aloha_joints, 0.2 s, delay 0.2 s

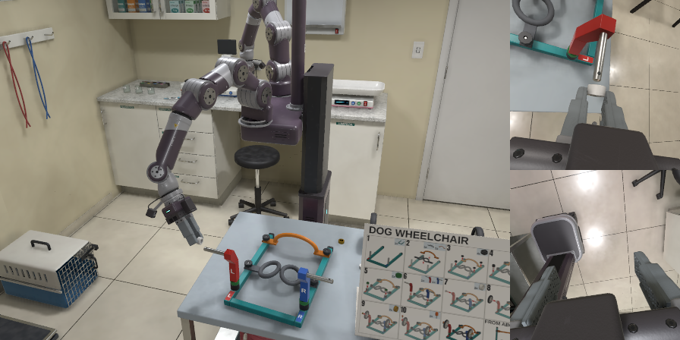R joints 42 3 27 117 0 33 -42, 279 -386 334, 0 0 -100, 0 -100 0, 94. L joints 70 50 41 51 -55 50 150, 97 693 185, -57 26 -78, 10 96 25, 21. Torso joints 915. Base. Camera -381 1587 898, 27 -85 -44, -96 -29 -2
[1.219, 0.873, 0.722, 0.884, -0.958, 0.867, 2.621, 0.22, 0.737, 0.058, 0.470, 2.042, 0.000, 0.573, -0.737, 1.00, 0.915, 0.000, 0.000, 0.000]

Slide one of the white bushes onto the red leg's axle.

[1.243, 0.943, 0.705, 0.838, -0.960, 0.842, 2.608, 0.00, 0.737, 0.058, 0.470, 2.042, -0.001, 0.572, -0.736, 1.00, 0.915, 0.000, 0.000, 0.000]
